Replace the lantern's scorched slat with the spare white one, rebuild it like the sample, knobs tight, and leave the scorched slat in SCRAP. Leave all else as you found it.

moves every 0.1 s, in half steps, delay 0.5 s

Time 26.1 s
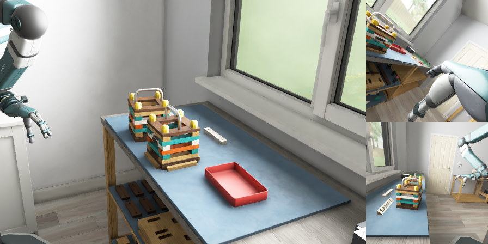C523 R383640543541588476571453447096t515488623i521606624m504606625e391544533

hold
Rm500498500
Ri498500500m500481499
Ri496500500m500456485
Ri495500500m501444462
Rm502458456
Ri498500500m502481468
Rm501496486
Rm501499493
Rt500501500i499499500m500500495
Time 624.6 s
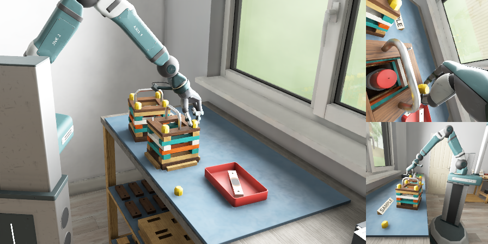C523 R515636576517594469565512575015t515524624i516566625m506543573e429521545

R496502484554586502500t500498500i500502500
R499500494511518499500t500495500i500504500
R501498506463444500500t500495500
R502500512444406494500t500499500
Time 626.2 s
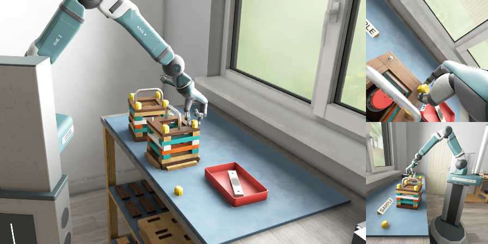C523 R515636576491599492592511538012t514526624i515563625m506543573e431522544

R498500513444398485500t500507500i500494500
R491500509447398474500t500511500i500493500
R489500508457412471500t501507500i501493500
R499500503492484493500t500506498i501494498
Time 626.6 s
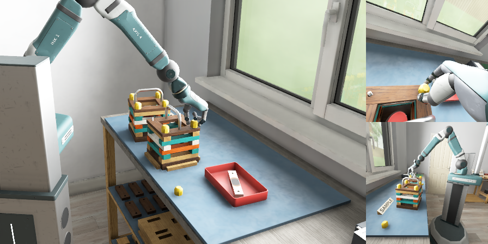C523 R515635575491596526599511493015t514525625i515567626m506543574e430521542

R509498495529558520500t501514496i503484495m500500498
R509498491548594529500t502523492i504477491m500500497
R505498488553602521500t502520494i503481494m500500498
R499500487558600509500t501507499i500495499m500500501
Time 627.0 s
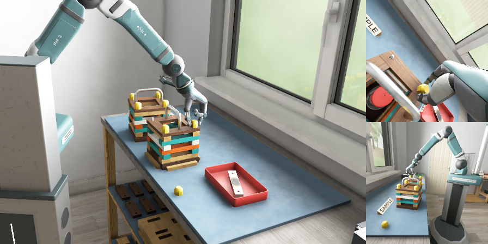C523 R515636576501598480581511557014t515526625i515566626m506543574e431522545

R498500488554586502500t501498500i498502500m500500502
R500498496512518500500t502495500i499504500
R504498507464444501500t502494500i500505500m500500501
R502500512444406494500
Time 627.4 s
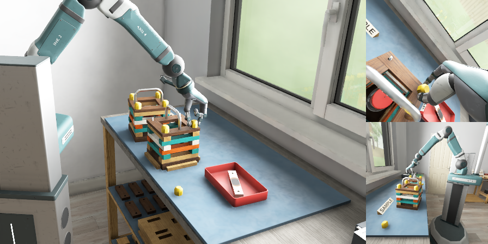C523 R515636576491599492592511538011t515527625i516563625m507543572e431522544

R498500513444398485500t500507500i500494500
R490500510447398474500i500493500
R489502508457414471500t500507500i500493500
R497500504492484493500t500505499i501493498
